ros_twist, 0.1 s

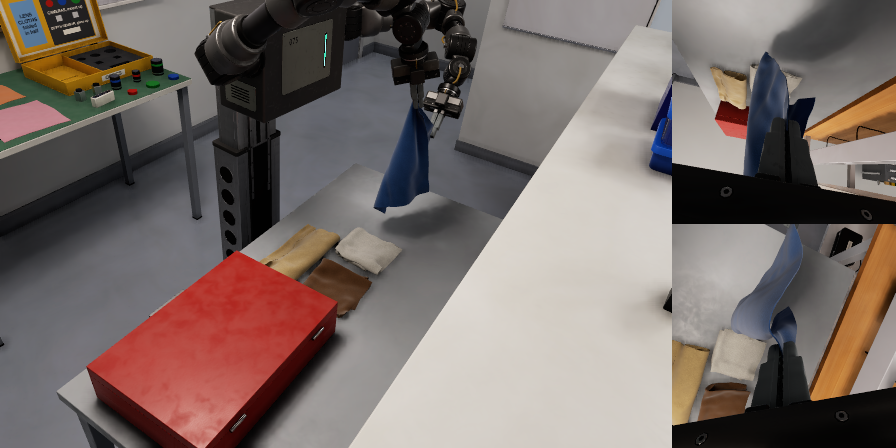R 479 25 409, 12 25 -96, 76 60 25, 2. L 451 209 244, 10 -72 -68, 99 13 0, 2. Base. Camera 1027 -1113 941, -45 66 -60, 80 60 7

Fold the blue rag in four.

right_twist: {linear: {x: -0.014, y: 0.000, z: -0.007}, angular: {x: 0.03, y: 0.24, z: -0.61}}
right_gripper: {position: 0.000}
left_twist: {linear: {x: -0.006, y: 0.033, z: 0.025}, angular: {x: 0.19, y: 0.04, z: -0.08}}
left_gripper: {position: 0.002}
cmd_vel: {linear: {x: 0.000, y: 0.000}, angular: {z: 0.00}}
